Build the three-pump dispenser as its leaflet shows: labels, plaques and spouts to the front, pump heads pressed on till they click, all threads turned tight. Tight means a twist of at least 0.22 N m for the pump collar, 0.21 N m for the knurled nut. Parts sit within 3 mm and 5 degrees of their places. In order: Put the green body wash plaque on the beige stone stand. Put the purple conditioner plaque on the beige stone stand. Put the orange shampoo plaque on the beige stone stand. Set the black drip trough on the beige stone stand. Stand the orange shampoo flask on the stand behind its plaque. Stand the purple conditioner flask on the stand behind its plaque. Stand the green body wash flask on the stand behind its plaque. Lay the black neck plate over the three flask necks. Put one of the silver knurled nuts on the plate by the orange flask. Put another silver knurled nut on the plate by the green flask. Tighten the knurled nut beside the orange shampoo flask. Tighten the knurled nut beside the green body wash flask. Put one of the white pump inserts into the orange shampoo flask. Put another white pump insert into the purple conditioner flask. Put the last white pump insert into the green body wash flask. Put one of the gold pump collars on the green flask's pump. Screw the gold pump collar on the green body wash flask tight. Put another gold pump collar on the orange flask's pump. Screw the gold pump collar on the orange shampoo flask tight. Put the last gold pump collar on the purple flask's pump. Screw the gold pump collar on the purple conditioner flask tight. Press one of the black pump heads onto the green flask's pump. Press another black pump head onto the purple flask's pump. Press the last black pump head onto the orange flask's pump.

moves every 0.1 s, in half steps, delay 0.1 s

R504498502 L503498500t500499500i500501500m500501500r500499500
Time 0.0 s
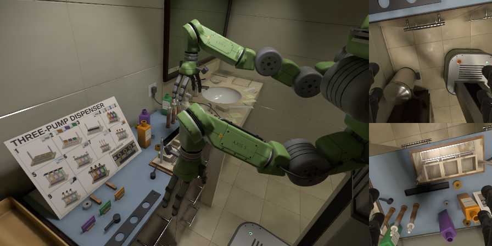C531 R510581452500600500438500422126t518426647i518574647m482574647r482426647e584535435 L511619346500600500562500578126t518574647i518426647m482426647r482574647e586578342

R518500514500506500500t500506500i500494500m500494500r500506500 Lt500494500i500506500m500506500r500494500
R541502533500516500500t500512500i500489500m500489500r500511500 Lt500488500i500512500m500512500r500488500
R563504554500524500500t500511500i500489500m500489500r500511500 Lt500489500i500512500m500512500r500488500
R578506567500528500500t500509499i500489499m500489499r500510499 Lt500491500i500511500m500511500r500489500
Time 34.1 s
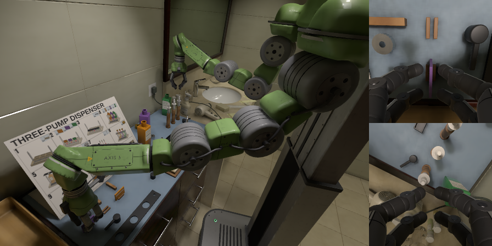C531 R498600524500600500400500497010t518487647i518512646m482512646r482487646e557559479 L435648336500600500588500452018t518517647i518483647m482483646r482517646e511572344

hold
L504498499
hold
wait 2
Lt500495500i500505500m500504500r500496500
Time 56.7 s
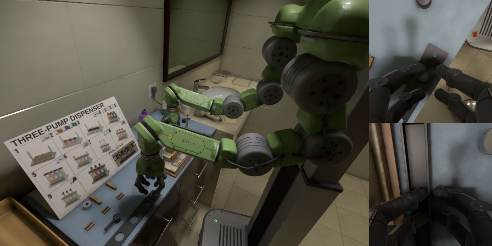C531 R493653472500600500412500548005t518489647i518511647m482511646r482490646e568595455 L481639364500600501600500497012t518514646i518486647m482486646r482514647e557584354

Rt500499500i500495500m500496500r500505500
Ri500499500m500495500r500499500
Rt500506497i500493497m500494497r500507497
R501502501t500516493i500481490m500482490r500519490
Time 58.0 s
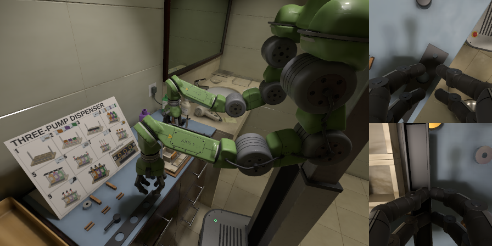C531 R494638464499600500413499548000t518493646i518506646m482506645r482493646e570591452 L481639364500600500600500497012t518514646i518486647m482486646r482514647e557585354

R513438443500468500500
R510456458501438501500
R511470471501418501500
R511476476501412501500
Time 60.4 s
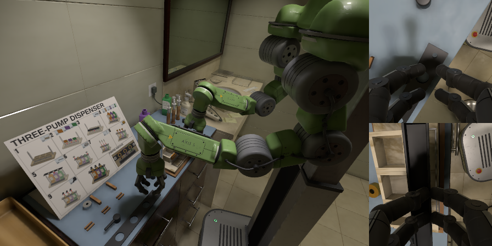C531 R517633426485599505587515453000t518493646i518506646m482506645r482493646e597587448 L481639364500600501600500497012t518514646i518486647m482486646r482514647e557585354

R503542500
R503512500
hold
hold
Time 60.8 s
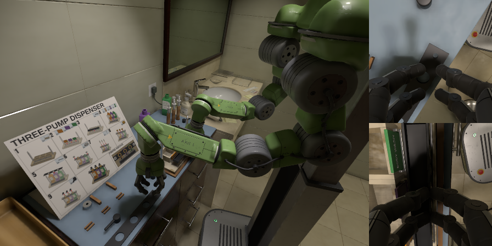C531 R517643426485599505587515452000t518493646i518506646m482506645r482493646e598591448 L481639364500600501600500497012t518514646i518486647m482486646r482514647e557585354

Rm500472483r500529482
hold
R500502500501500501500
R497510500504500504500
R497514500504500504500
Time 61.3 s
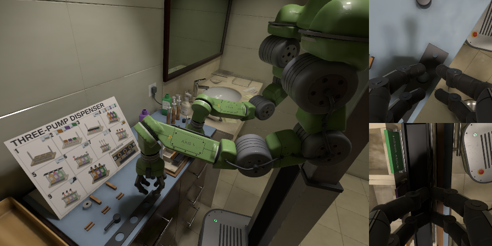C531 R516644426485599505587516452000t518493646i518506646m482506646r482493646e598591448 L481639364500600501600500497012t518514646i518486647m482486646r482514647e557585354

R499514501
R501512501
R504506504
R505502506501500499500
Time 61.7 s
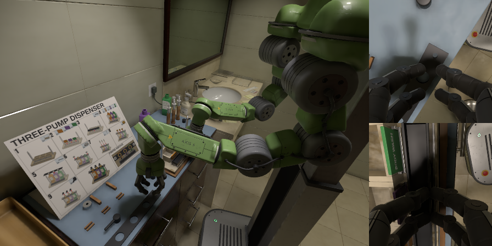C531 R516647427483598507586518453000t518493646i518506646m482506646r482493646e599592448 L481639364500600501600500497012t518514646i518486647m482486646r482514647e557585354

R504502502504500499500
R503502497504500499500
R506500497
R504500499498500491500
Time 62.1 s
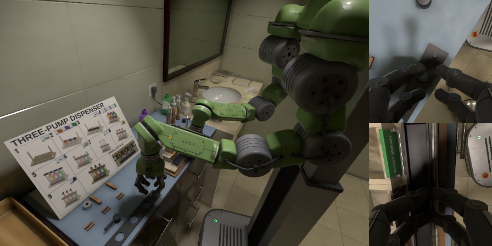C531 R516648427484598509586518453000t518493646i518506646m482506646r482493646e598592448 L481639364500600501600500497012t518514646i518486647m482486646r482514647e557585354

R499502501490500480500
R494502503488500478500
R497502500494500487500
hold
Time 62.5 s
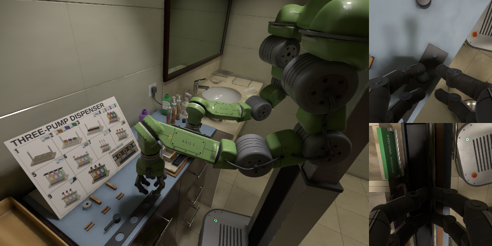C531 R516648427493600504588508452000t518493646i518506646m482506646r482493646e593591446 L481639364500600501600500497012t518514646i518486647m482486646r482514647e557585354

hold
R503502500t500517491i500477487m500479488r500523487
R503500500t500506498i500492497m500492497r500508497
Rt500499500i500501500m500501500r500499500
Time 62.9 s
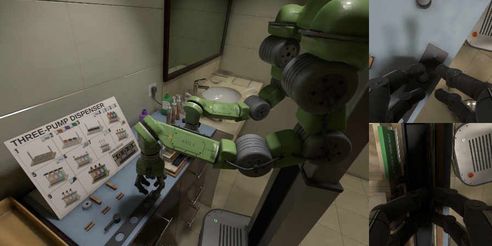C531 R516648427497600503588504452000t518493646i518506646m482506646r482493646e592591446 L481639364500600501600500497012t518514646i518486647m482486646r482514647e557585354

Rt500499500i500501500m500501500r500499500
Rt500499499i500502500m500502500r500499499
Rt500498499i500502499m500502499r500499499
Rm500502500r500498500
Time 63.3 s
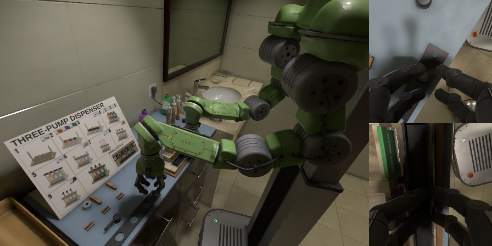C531 R516648427497600503588504452002t518490646i518508646m482508646r482491646e592591446 L481639364500600501600500497012t518514646i518486647m482486646r482514647e557585354

Rr500498500
Ri500501500r500498500
Rr500498500
hold
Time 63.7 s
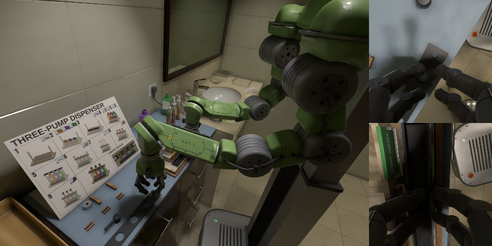C531 R516648427497600503588504452005t518489646i518510646m482510646r482490645e592591446 L481639364500600501600500497012t518514646i518486647m482486646r482514647e557585354

R503496500r500497501
R504490499
R504478499
R503468500i500502500m500501500r500499500
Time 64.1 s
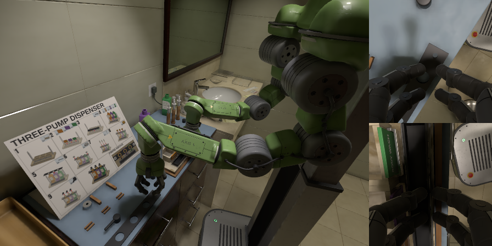C531 R516646427497600503588504452005t518489646i518510646m482510646r482488646e592590446 L481639364500600501600500497012t518514646i518486647m482486646r482514647e557585354

R503462500t500499501i500502501m500502501r500501500
R503462500i500502501r500501500
R501476499r500500501
Rm500501500
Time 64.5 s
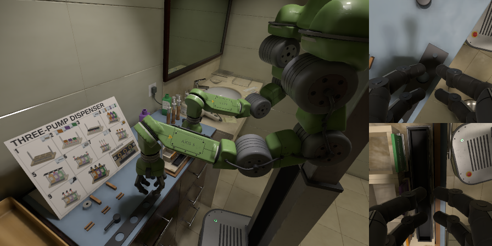C531 R517639427497600503588504452008t518488647i518512646m482511647r482488646e592588446 L481639364500600501600500497012t518514646i518486647m482486646r482514647e557585354

R501500501
hold
hold
Rr500500499
R504500499
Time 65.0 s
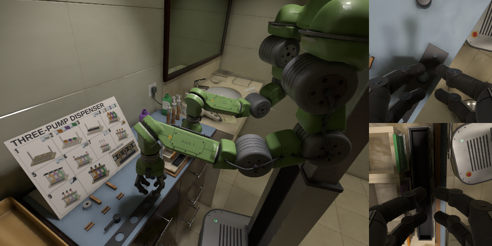C531 R516639427497600503588504452008t518488647i518512646m482512647r482488647e592587446 L481639364500600501600500497012t518514646i518486647m482486646r482514647e557585354

hold
hold
hold
R478484509t500495500i500506500m500506500r500495500
R451468518t500489500i500511500m500511500r500489500
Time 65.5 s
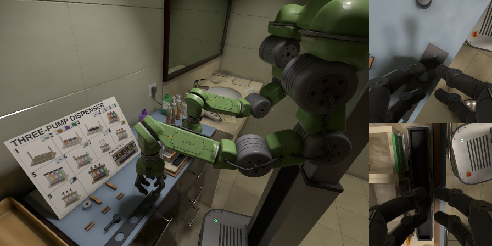C531 R517639427497600503588504452008t518488647i518512646m482512647r482488646e592587446 L481639364500600501600500497012t518514646i518486647m482486646r482514647e557585354

R428454525t500484500i500516500m500516500r500484500
R418450529499500499500t500483500i500518500m500518500r500482500 L500500500
R415446529t500483500i500519500m500519500r500481500
R415444529t500487500i500514500m500514500
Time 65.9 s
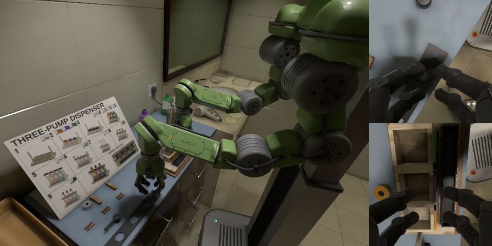C531 R502630431498600502588503452039t518472647i518527647m482527647r482473646e578583444 L481639364500600501600500497012t518514646i518486647m482486646r482514647e557585354

R416446530499500501500
R416448530
R416448530500500500500
R414448530500500500500
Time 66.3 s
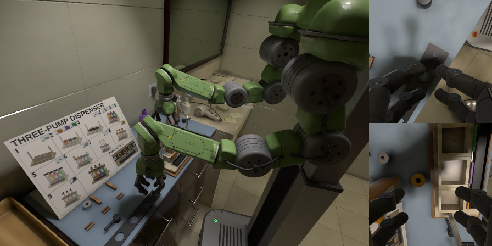C531 R484619438499600501588502452065t518459647i518540647m482540647r482460646e559574444 L481639364500600501600500497012t518514646i518486647m482486646r482514647e557585354

R411456530499498501500
R414468530
R438502524499500501500
R465534513
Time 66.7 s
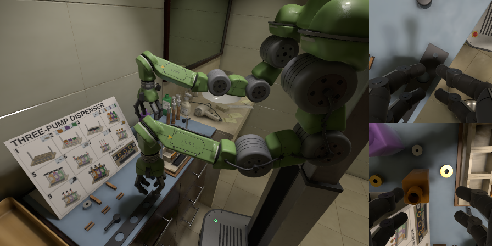C531 R464610444500600501588500453065t518459647i518540647m482541647r482460646e540562446 L481639364500600501600500497012t518514646i518486647m482486646r482514647e557585354

R488532505
hold
hold
hold
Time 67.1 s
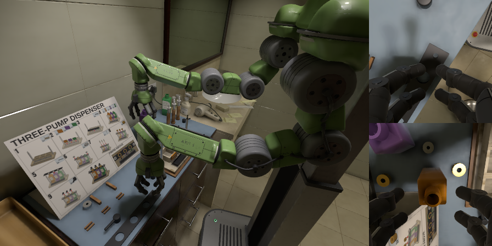C531 R459615446500600500588500453065t518459647i518540647m482541647r482460646e536563447 L481639364500600501600500497012t518514646i518486647m482486646r482514647e558585354

R503520497
R503538497
R504544499500498500500
R506544500
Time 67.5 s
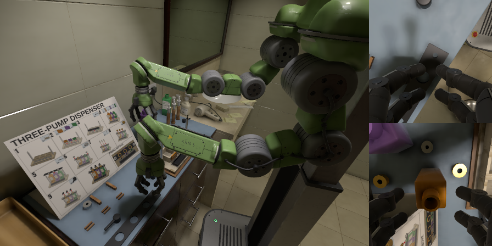C531 R459619445500600500588500453065t518459647i518540647m482541647r482460646e536566447 L481639364500600501600500497012t518514646i518486647m482486646r482514647e557585354

R504542499
R504538499501500501500
R503522500
hold
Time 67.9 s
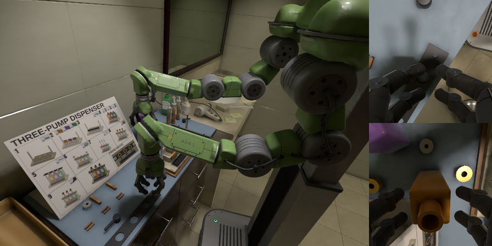C531 R460628445500600501589500454065t518459647i518540647m482541647r482460646e537570446 L481639364500600501600500497012t518514646i518486647m482486646r482514647e557585354

hold
hold
R504496502
R503494503
hold
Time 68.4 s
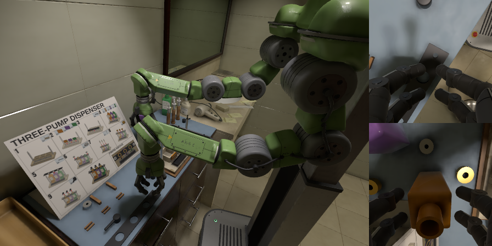C531 R460629445499600501589501454065t518459647i518540647m482541647r482460646e537571446 L481639364500600501600500497012t518514646i518486647m482486646r482514647e557585354

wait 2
Rt500505500i500495500m500495500r500505501
hold
Rt500505500i500495500m500495500r500505500
Rt500505500i500495500m500495500r500505500
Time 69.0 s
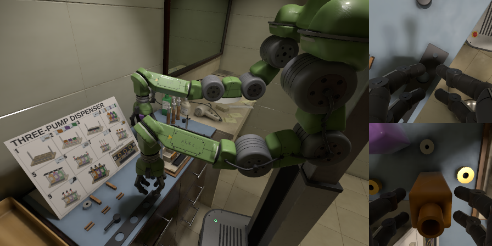C531 R460629446499600501589501454059t518462647i518537647m482538647r482463647e537570447 L481639364500600501600500497012t518514646i518486647m482486646r482514647e557585354

Rt500506500i500495500m500495500r500505500
Rt500506500i500495500m500495500r500505500
Rt500506500i500495500m500495500r500505500
Rt500501500i500499500m500499500r500501500
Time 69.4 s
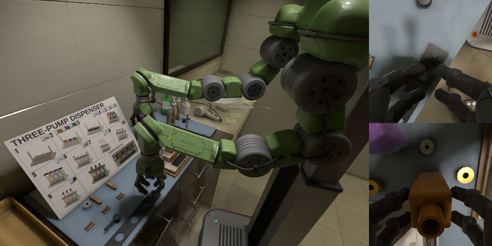C531 R460629446499600501589501454048t518468647i518533647m482533647r482468647e537570447 L481639364500600501600500497012t518514646i518486647m482486646r482514647e557585354

Rt500510497i500487497m500487497r500513497
Rt500518494i500474492m500474492r500526492
Rt500525491i500465487m500466487r500534487
hold
R504484499
R507460496t500523492
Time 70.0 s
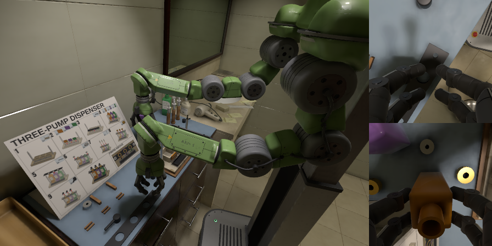C531 R460629446500600501589501454044t518471646i518531646m482531646r482471646e537571447 L481639364500600501600500497012t518514646i518486647m482486646r482514647e557585354

R519440485503500500500
R541434468506500500500
R560442453507500502500
R569454445507500502500
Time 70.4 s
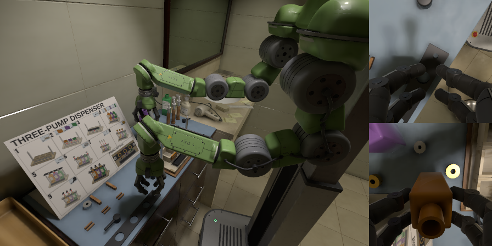C531 R465617441499600503589503454044t518471646i518531646m482531646r482471646e541568445 L481639364500600501600500497012t518514646i518486647m482486646r482514647e557585354

R572464442506500500500
R574470441506500500500
R574474441506500500500
R574480441507500499500
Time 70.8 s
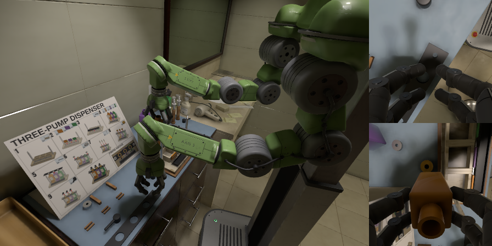C531 R481610429497600508588507454044t518471646i518531646m482531646r482471646e554569439 L481639364500600501600500497012t518514646i518486647m482486646r482514647e557585354

R563496448506502500500
R546520464504502499500
R526526481
R510514493
